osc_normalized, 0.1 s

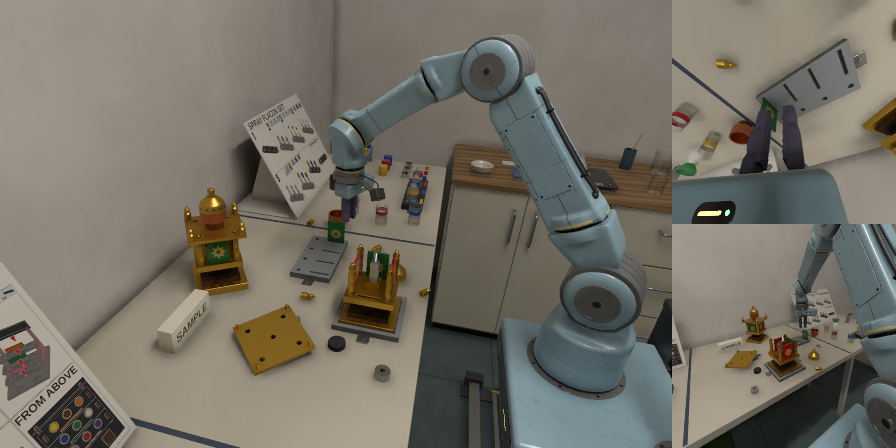R 551 -189 126, -1 1 -100, 37 93 0, 14. Base. Camera 347 725 590, 22 -86 -46, -96 -26 3

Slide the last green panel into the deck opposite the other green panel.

[0.067, -0.088, -0.036, 0.003, 0.006, 0.154, 0.61, 0.000, 0.000, 0.000]
